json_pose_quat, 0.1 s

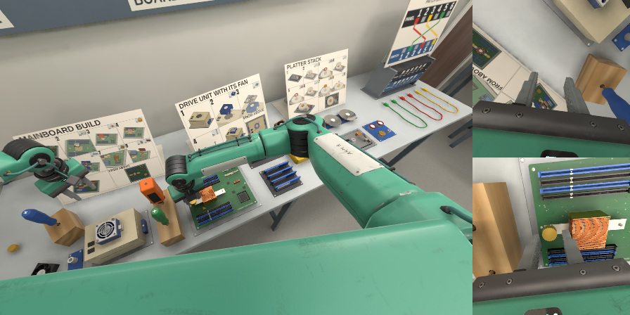R 429 123 922, 1 0 -100, 39 -92 1, 34. L 467 478 999, -1 1 -100, -75 66 1, 42. Base. Camera 128 -6 1580, 58 -8 -81, -13 -99 0
{"right": {"position": [0.429, 0.123, 0.922], "rotation": [0.003, 0.980, 0.201, 0.006], "gripper": 0.034}, "left": {"position": [0.467, 0.478, 0.999], "rotation": [0.002, 0.409, -0.912, -0.005], "gripper": 0.042}, "base": [0.000, 0.000, 0.000]}

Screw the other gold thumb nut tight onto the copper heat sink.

{"right": {"position": [0.431, 0.124, 0.922], "rotation": [0.001, 0.930, 0.368, 0.006]}}
